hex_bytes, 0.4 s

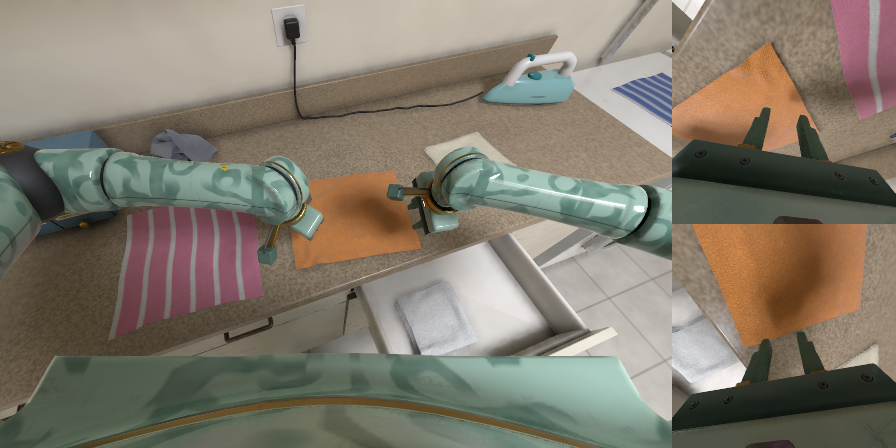R 178 496 330, -7 95 32, -17 -33 93, 36. L -79 481 299, 2 94 33, -85 -16 50, 38. Base. Head 0 58. Camera 1461, 0 85 53, 100 0 0

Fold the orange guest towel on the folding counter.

7FA86581D89480B804A5C7CC84281F81B888471A5F800800800800800
